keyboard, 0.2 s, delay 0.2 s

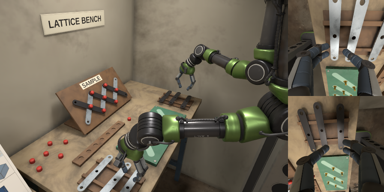R 274 494 1067, 1 100 0, 90 -1 -44, 34, tips 0 -26 145, 12 25 146, -12 25 146. L -19 559 467, 3 100 0, -84 3 54, 34, tips 0 26 146, 12 -25 147, -12 -25 146. Base. Camera 613, 2 47 88, 100 -5 0

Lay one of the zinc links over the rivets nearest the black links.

L> f1 s1
